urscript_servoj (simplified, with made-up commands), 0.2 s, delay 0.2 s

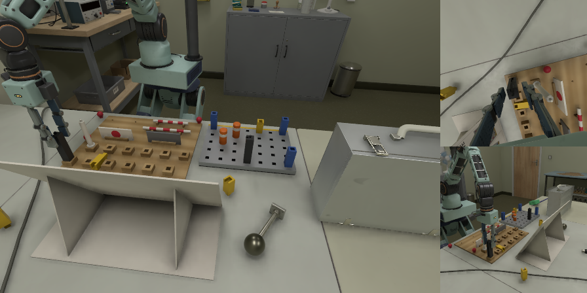R joints -11 38 -26 94 19 52 59, 554 -67 120, 0 -1 -100, -99 -16 0, 45. Torso joints 278. Base. Camera 961 534 533, -76 -18 -63, -26 97 3
servoj([-0.2006, 0.6598, -0.4498, 1.6489, 0.3368, 0.9045, 1.0344])
rq_move(171)
set_torso([0.278])
set_base([0.000, 0.000, 0.0000])

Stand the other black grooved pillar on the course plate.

servoj([-0.1997, 0.6627, -0.4485, 1.6489, 0.3383, 0.9013, 1.0336])
rq_move(232)
